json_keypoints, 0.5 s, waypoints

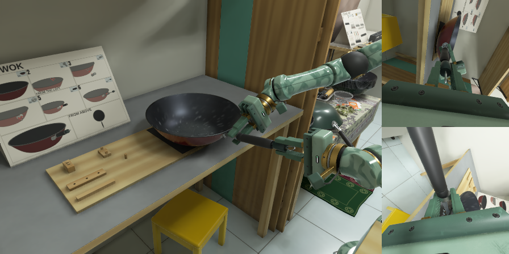R 665 66 91, 53 67 -52, 46 29 84, 23. L 540 143 129, 80 -54 -24, 20 -14 97, 22. Base. Camera 624 791 537, 20 -84 -50, -97 -24 1
{"right": {"points": [600.9, -14.0, 153.4, 655.0, 59.6, 72.7, 674.7, 72.1, 108.6]}, "left": {"points": [443.9, 207.9, 158.3, 544.6, 139.7, 149.8, 536.3, 145.6, 108.9]}, "base": [0.0, 0.0, 0.000]}

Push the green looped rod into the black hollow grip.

{"right": {"points": [600.9, -13.3, 153.1, 658.0, 62.2, 77.7, 671.9, 71.0, 103.2]}, "left": {"points": [444.5, 208.0, 158.8, 543.0, 141.0, 141.3, 539.3, 143.7, 121.9]}, "base": [-0.6, -0.2, 0.001]}
